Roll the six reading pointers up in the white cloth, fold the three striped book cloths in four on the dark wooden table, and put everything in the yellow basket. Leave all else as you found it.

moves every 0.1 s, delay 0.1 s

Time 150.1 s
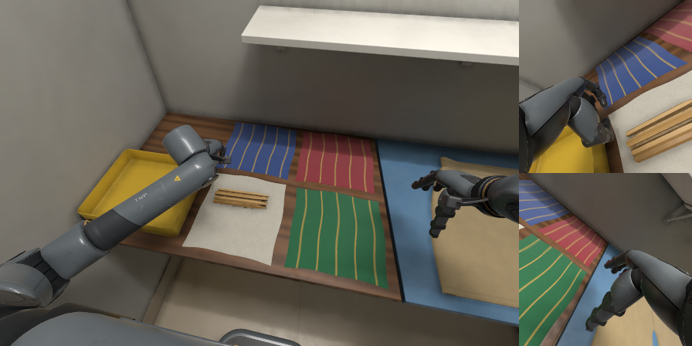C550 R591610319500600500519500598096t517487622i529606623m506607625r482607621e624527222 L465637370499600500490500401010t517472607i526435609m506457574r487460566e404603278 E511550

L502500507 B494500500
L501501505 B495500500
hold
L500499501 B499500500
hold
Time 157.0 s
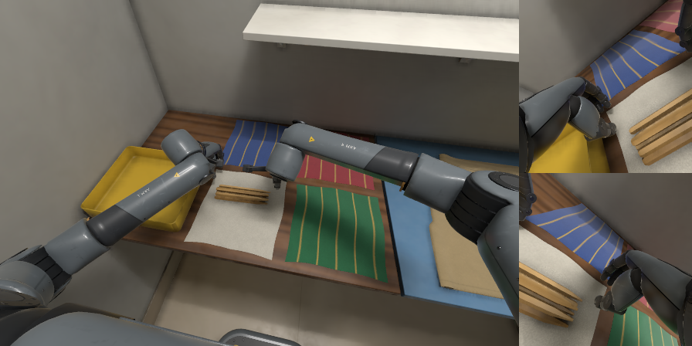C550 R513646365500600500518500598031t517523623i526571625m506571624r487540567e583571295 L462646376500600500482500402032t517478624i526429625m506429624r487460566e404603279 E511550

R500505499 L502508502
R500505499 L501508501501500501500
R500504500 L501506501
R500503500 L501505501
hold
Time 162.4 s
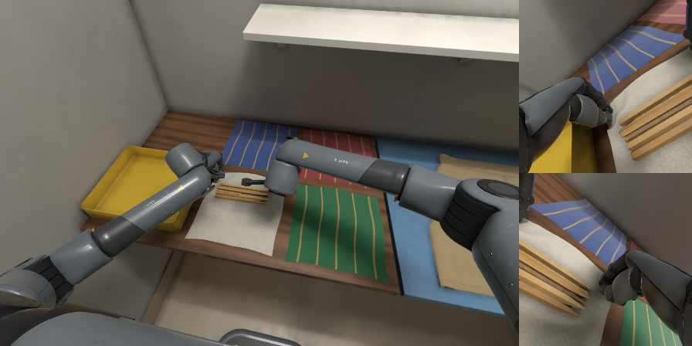C550 R512653362501600503518497598000t517547620i524556623m506552622r487541559e582574294 L462653374501600502481503402000t517456624i524445626m506448625r487459567e405605276 E511550

Rt500488504i500502502m500507503r500499508 Lt501494498m500503499
R500501500 Lt500496498i500505498m500502498
R500503500i500503501 Lt500501499i500498500m500497499
R500504501i500504501 Lt500507499i501494500m500494500
Rt499495501m500501500 Lt500508499i501494500m500494500
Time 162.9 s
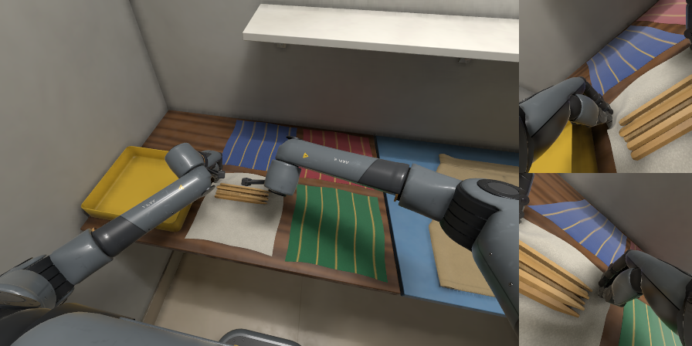C550 R512653362500600503518497598001t517539623i524556624m506557624r487540566e582574295 L462654375501600502481502402000t516457624i524447626m506448624r487459567e405605276 E511550

Rt499494501 Lt500508499
Ri500503500 Lt500508500i501493500
Rt500493501 Lt500502500i500497498m500499500
Rt500492502i500505500m500502500 Lt500501500i500496498m500498500
Rt500489502i501506500m500504500 L499503501t500503501i501494498m500496500
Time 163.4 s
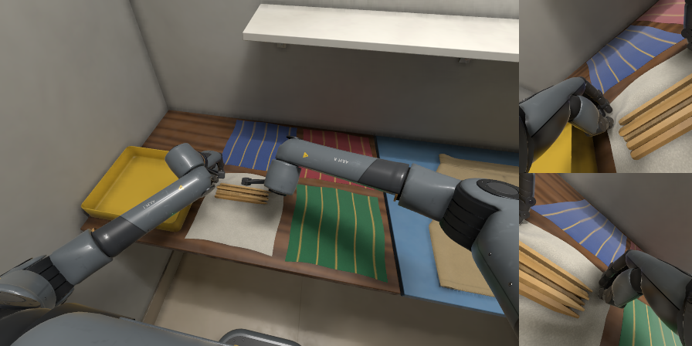C550 R512653362500600503518497598004t517538622i525559624m506558624r487540567e582574295 L462654374501600502481502402007t517465623i525442624m506442624r487459567e405605276 E511550

Ri500505501m500505501 L499503502i500497500
R500504500t499485502i500504500m500505500 Lt500507501i500496501m500495500
Rt499486502i500501500m500503500 L499504501t500508501
Rt499487502 Lt500508501
Rt500488501m500501500 Lt500509501m500498501
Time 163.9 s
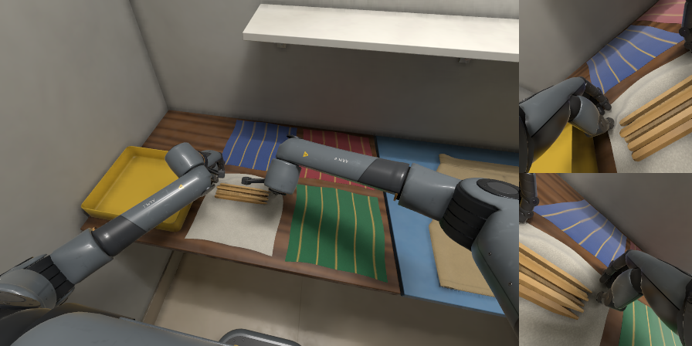C550 R512652363500600503518497598018t517529623i525565625m506564624r487540567e581574295 L462654375501600502481502402015t517468623i525436624m506437624r487459567e405605276 E511550

R501505499t500487500i500502500m500503500 L500504500t500511501i500497501m500497501
R501504500t500488500 Lt500511501m500497500
Ri500502500 L499505501t500510501i500498500
Rt500492500i500504500m500503500 L499505500t499509501i500499500
Rm500504500 L499504500t499511501i500497500m500497500
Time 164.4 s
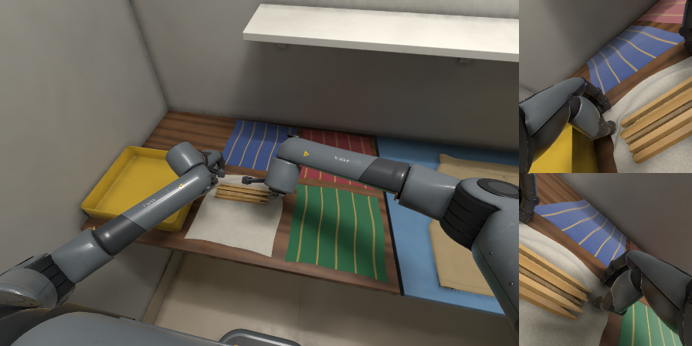C550 R512652363500600503519497598030t517520623i525567625m506567624r487540567e581574295 L462654375501600502481502402025t518474623i525433625m506433624r487459567e405605276 E511550

Rt500495501m500503500 Lm500497500
R500504500
Rt499498501
R500505499t499499501
Rt499500501 Lt499504500
Rt500501500 Lt499503500
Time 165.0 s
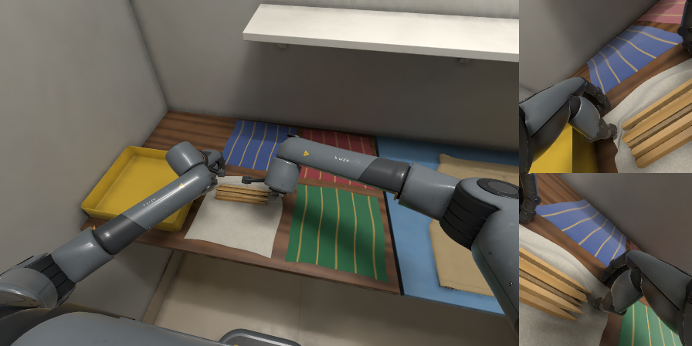C550 R512652363500600503518497598035t517518624i526570625m506570624r487540567e581574295 L462653375501600502481502402033t517480624i526430625m506430624r487459567e405605277 E511550

R501504500t500499500i500503500m500502500 L499505500t499504500i500498500m500498500
Rm500503500 Lt499505500i500497500m500497500
Rt500499500m500502500 Lt500504500
R501504501t500496500i500504500m500504500 Lt500507500i500496500m500496500
L498504501
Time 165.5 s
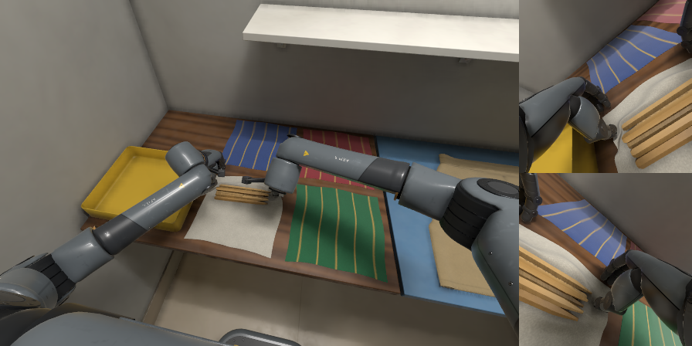C550 R512652363500600503518497598037t517519624i526573625m506572624r487540567e581574295 L462654375501600502481502402037t517481623i526428625m506428624r487459567e405605277 E511550

Rt500496500
Lt499506501i500498500m500498500
R500504500t500495500i500502500m500502500 L499505500t499507501i500497500m500497500
Rt500494500m500502500 Lm500498500
R500504500 L499505500
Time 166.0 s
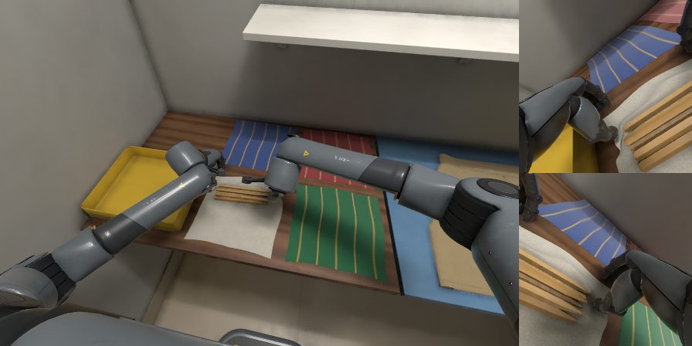C550 R512652363500600503519497598043t517517624i526576625m506576624r487540567e581574295 L462653376501600502481502402045t517485624i526423625m506423625r487459567e405605277 E511550

hold
R500504500 Lt499504500
Lt499503500
L499504499
Lt499502500
hold
Rt500497500 L499505500
Lt499501500
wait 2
R500504500t500498501 Lt499500500
R500505500499500500500 L498505500499500500500t500499500
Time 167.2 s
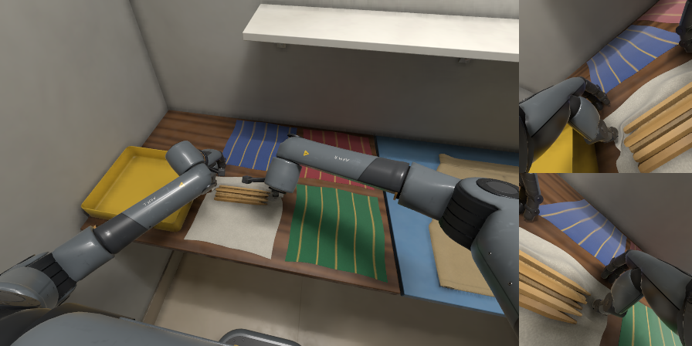C550 R512652363500600503519497598046t517515623i526577625m506577624r487540567e581574295 L462653376501600502481502402047t516486624i526422625m506423625r487459567e405605277 E511550

R500505500498500500500
L499505501499500501500
hold
R500505500 L499505500500500500500t500499500
Rt499498500
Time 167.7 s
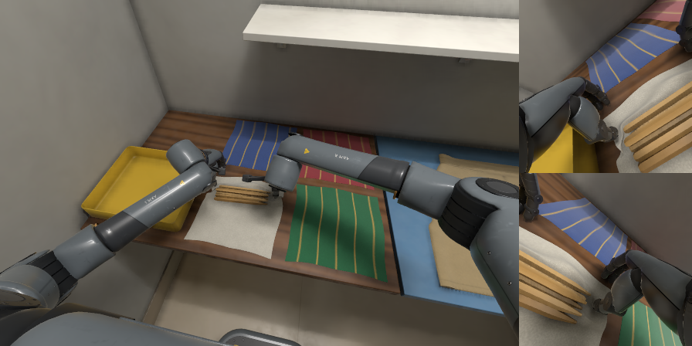C550 R512652364500600501519499598045t517516624i526577625m506577624r487540567e581574295 L462654376500600500481500402046t517485623i526422625m506423625r487459567e406605278 E511550

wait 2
L499506501t500499501
Rt500498500
Lt499498501
L499506500
Lt500498500
R500506500499500500500 L499506501499500500500
R501506501498500500500 L499506501498500500500t500498499
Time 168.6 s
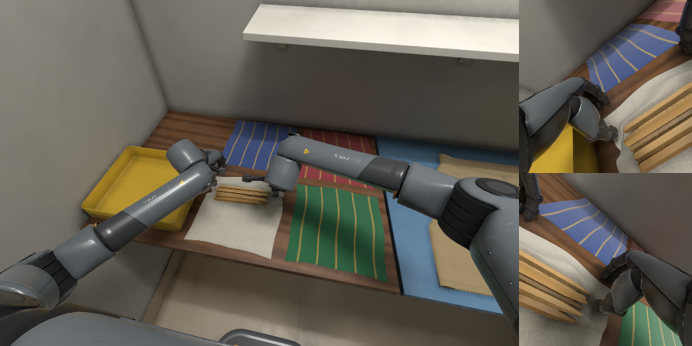C550 R512653364500600501519499598045t517516623i526577625m506577624r487540567e581574295 L462654376500600500481500402046t517485624i526422625m506423625r487459567e406605278 E511550

R501505501 L499505501
Lt500498499
hold
L499505500m500499501
Rt500498501
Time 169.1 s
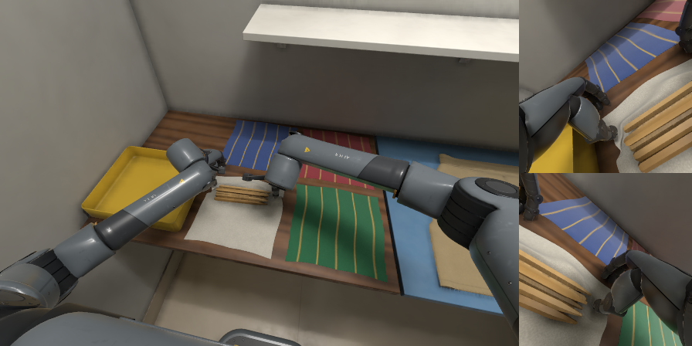C550 R512653364500600499519501598045t517516623i526577624m506577624r487540567e581574295 L462654376500600499481499402044t517483623i526423625m506423624r487459567e406604278 E511550

Ri500501500
hold
R500505500500500500500 Lt500500501
Rt500498500
R501506500499500500500 Lt500501500i500500499
R501505500498500500500 Lt500501500m500498501
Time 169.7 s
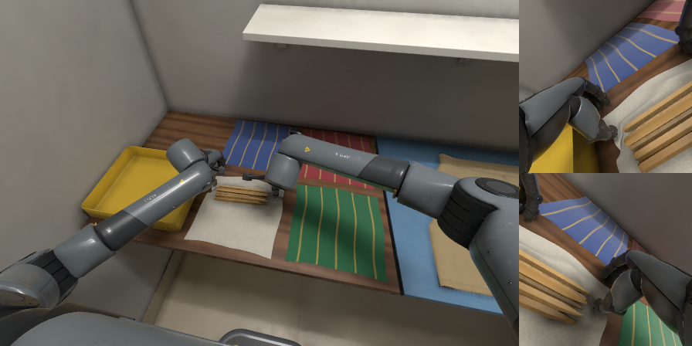C550 R512653364499600499518501598045t517516624i526578624m506577624r487540567e581574295 L462654376500600499481499402044t517483624i526422625m506423624r487459567e406605278 E511550

hold
Lt500501500
R501506500t500501500 L499506500i500500501
Ri500499501 Lt500502501
Rm500501501
Rt500502500
Lt500503500m500498501
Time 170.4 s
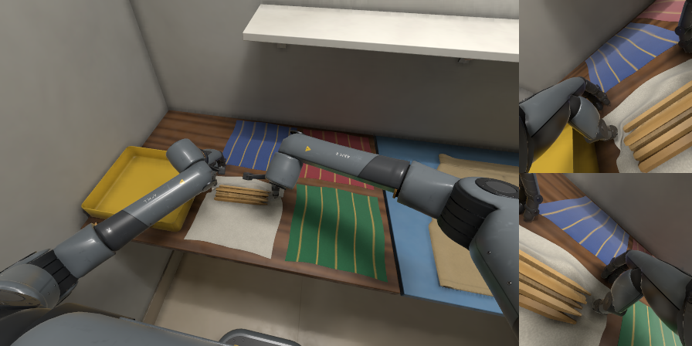C550 R512653364499600499518502598045t517515624i526577625m506577625r487540567e581574295 L462654376500600499481499402043t517483624i526422625m506423625r487459567e406605279 E511550

Rt500501499
Rm500501500
Lt500503500
R500506500500500499500t500501500i500498500m500499500 Lt500500499i500502500m500500501
Rt500504500i500497499m500498499 L499506501t500496500i500503500m500502500
R501505501t500509499i500494499m500495499r500501498 L499506502t501490499i500505499m500505499r500500498
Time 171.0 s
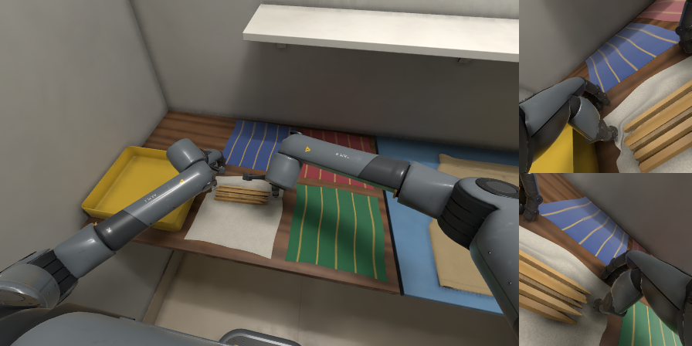C550 R512653364499600500518500598044t517517623i526577625m506577625r487540567e581574295 L462654376500600499481499402045t517484624i526423625m506423625r487459567e406605279 E511550

R501505502t501517497i499491498m500492498r500500497 L500506502t501482497i499508498m500508498r500500497
R501505504t502525494i499488498m500489497 L500506503t502475494i499512498m500512497
Rt502520495i499489498m500490497r500500497 Lt502481496r500500497
Rt499488503i500503501m500505502r500500502 Lt501494499i500505500m500505500r500500497
Ri501508502r500500503 Lt499519505i501491502m500491503r500500503
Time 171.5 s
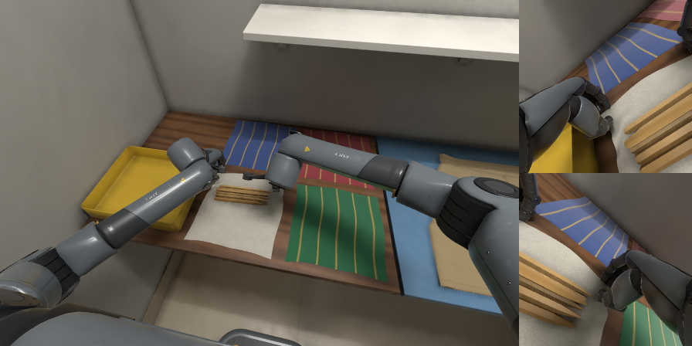C550 R512653364500600499518501598008t519541618i525566623m506565621r487540563e580574295 L462654377500600499481499402009t519460619i525434623m506435622r487459563e406604279 E511550

R500504498i501511502 Li501489502
R500501501500500500500t499488502i501509502 L500500501500500500500i501488502
Rt500491501i501507501 Lt499510501i501492501m500495501
Rt500492501 Lt499507500i500499500
Rt500494500i500502500 Lt499506500i500503499m500499500
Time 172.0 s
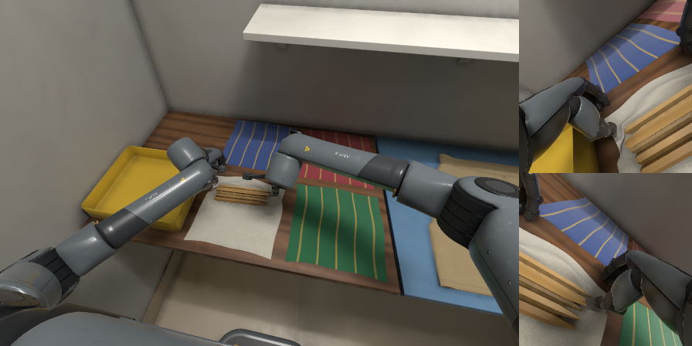C550 R512652364499600500518500598038t516521624i526576625m506574625r487540566e581574295 L462654377500600499481499402038t518479624i526423625m506426625r487459566e406604279 E511550

hold
Rt500497500i500499500 L500503500
R500503500t500499500i500498500 L500504500501500500500t499501500i500501500
R500504500t500504500i500495500m500498500 Lt500499500
R500504501t500506499i500497499 L499505501t500492499i500503500m500503499r500500499
